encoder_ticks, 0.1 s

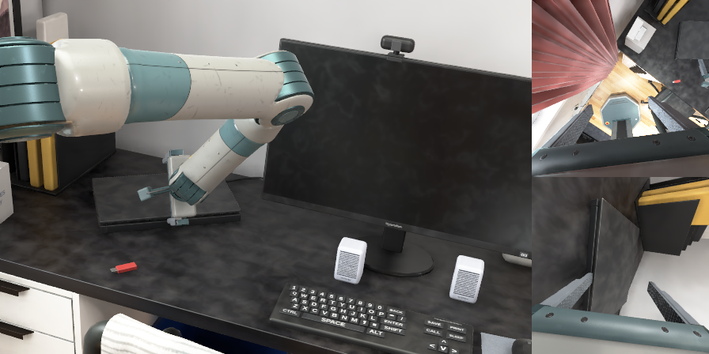R joints 63 75 -114 92 -37 -31 -133, 616 -629 85, 85 -14 -51, 51 -8 86, 128. L joints 123 6 -106 96 -58 77 -99, 517 -73 460, 0 0 -100, 0 -100 0, 128. Torso joints 775. Camera -749 -136 851, 79 -43 -44, -44 -89 7
2766,2906,750,3092,1625,1694,531,128,3443,2119,847,3139,1387,2924,926,128,775

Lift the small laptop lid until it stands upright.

2784,2918,750,3108,1645,1697,505,128,3443,2120,847,3141,1387,2924,927,128,775
